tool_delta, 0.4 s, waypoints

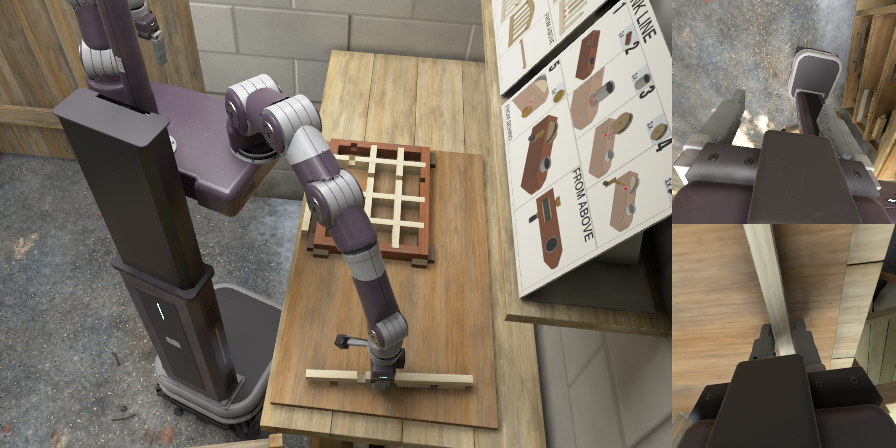R 120 1257 570, 0 100 0, -3 0 -100, 28. L -495 1001 1378, 0 100 1, 90 1 -44, 94. Base. Camera 1302, 2 78 62, 100 -2 0

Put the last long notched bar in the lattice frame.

R500499497500500500472 L500500500 B500500500
